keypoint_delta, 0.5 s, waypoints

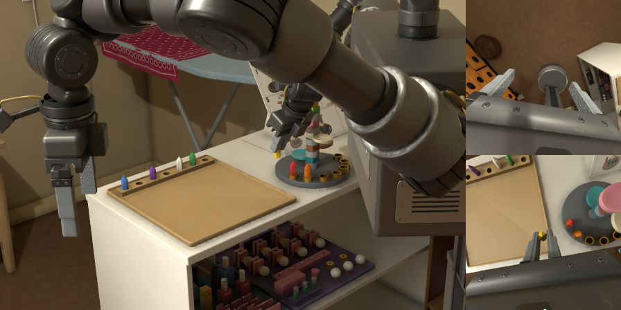R 92 766 1789, -30 88 36, 77 0 64, 14. L -220 467 907, 0 100 0, 2 0 100, 110. Camera 1688, -1 40 92, 100 3 0

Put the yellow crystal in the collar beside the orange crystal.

R598549523509500509487500491 L500500500500500500500500500
